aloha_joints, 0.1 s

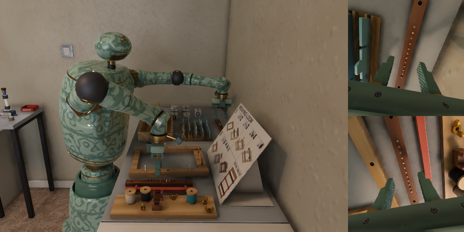R joints -37 130 34 127 116 -68 69, 426 -269 77, -1 0 -100, 20 -98 0, 46. L joints 100 46 -90 56 122 -104 -35, 634 423 77, -1 1 -100, 98 21 -1, 46. Torso joints 207. Base. Camera 678 -1132 602, -20 92 -32, 98 22 1
[1.748, 0.795, -1.569, 0.974, 2.122, -1.824, -0.608, 0.42, -0.643, 2.263, 0.595, 2.211, 2.016, -1.182, 1.206, 0.42, 0.207, 0.000, 0.000, 0.000]

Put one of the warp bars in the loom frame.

[1.738, 0.787, -1.567, 0.960, 2.114, -1.813, -0.618, 0.42, -0.659, 2.263, 0.595, 2.207, 1.999, -1.170, 1.202, 0.42, 0.207, 0.000, 0.000, 0.000]
